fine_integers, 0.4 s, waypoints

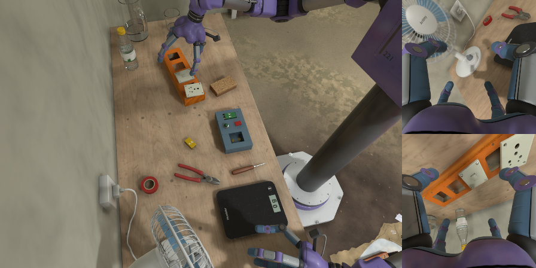R 632 -537 140, 37 -3 -93, 91 19 36, 175, tips 0 -97 179, 98 0 179, 0 97 179, -97 0 179. L 709 278 131, 77 -57 -27, -60 -80 -1, 137, tips 0 79 179, 78 0 179, 0 -78 179, -78 0 179. Camera 884 283 947, -20 -46 -86, -92 39 0
63226,-53688,14042,17928,21677,3121,17518,0,-9738,17854,9757,-2,17902,1,9740,17885,-9711,30,17900,70922,27841,13085,21218,-7114,16212,13724,0,7857,17898,7826,4,17911,2,-7827,17911,-7826,0,17911

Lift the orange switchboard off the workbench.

62917,-58602,13247,13503,25604,1676,17607,0,-9734,17856,9724,-1,17891,0,9806,17889,-9748,26,17892,70924,27847,13076,21217,-7113,16212,13744,0,7837,17899,7867,4,17910,2,-7867,17910,-7867,0,17910
